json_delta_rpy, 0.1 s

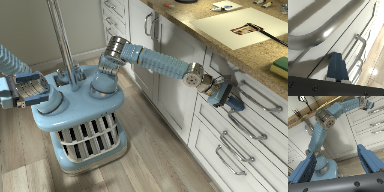R 396 -155 217, -13 97 -21, 97 7 -25, 94. L 704 503 88, 62 61 -50, 46 -79 -39, 0. Camera 1110 -117 710, -67 34 -66, 46 89 -1

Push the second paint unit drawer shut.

{"right": {"position": {"x": 0.0, "y": -0.1, "z": 0.0}}, "left": {"position": {"x": -1.5, "y": -3.1, "z": 0.8}}}
